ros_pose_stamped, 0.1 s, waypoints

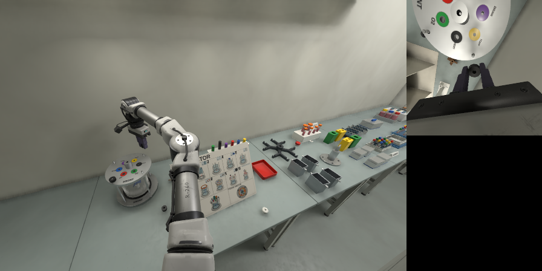R 902 75 249, -1 1 -100, 79 61 0, 25. Base. Camera 253 -31 698, 78 -28 -56, -34 -94 0
pose: {position: {x: 0.9025, y: 0.0754, z: 0.2490}, orientation: {x: -0.439, y: -0.899, z: -0.001, w: 0.006}}
gripper: {position: 0.0254}
base: {forward: 0.0000, left: 0.0000, turn_left: 0.000}

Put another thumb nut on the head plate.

pose: {position: {x: 0.9011, y: 0.0764, z: 0.2343}, orientation: {x: -0.442, y: -0.897, z: -0.002, w: 0.006}}
gripper: {position: 0.0004}
base: {forward: 0.0005, left: 0.0005, turn_left: 0.000}
